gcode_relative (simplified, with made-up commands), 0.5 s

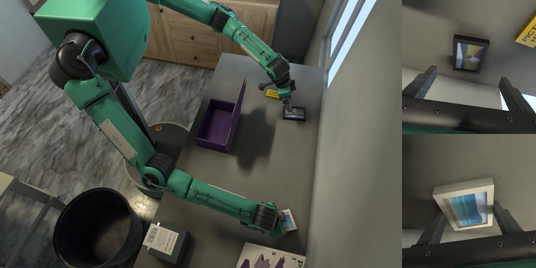R 769 -442 840, 39 18 -90, -41 91 1, 76. L 771 95 923, 43 2 -90, -3 100 1, 103. Base. Camera 595 -663 1812, -19 49 -85, 97 22 -9

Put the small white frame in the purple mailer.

T1 G91 G1 X-26.8 Y0.0 Z61.0 A-0.3 B0.0 C-1.2 S69.6
